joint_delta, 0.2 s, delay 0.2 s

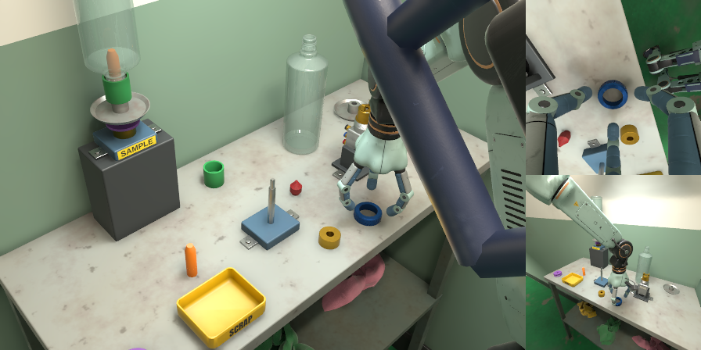R joints 41 14 111 10 46 -165, 317 -283 47, 0 0 -100, -47 88 0, 65, tips 0 -41 147, 35 20 147, -35 20 147. Torso joints 183. Base. Camera 31 428 705, 46 -62 -64, -79 -61 3

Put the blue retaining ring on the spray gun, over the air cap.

R499509504503487497501t500500500i500500500m500500500 B500500500
